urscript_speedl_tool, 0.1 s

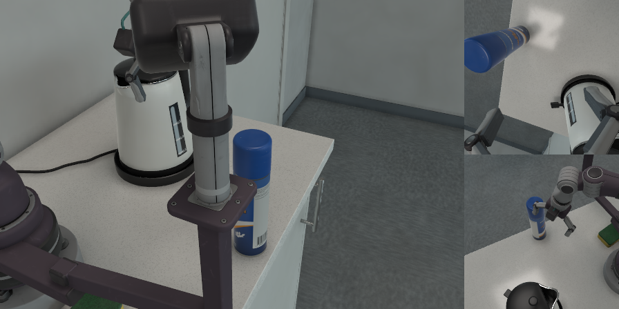R -80 272 540, 19 98 9, -98 20 -9, 92. Camera 536, -1 58 82, 100 1 0

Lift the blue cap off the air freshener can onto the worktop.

speedl(in_tool([0.047, -0.053, 0.123, 0.62, 0.79, -1.30]), a=5)
rq_move(0)
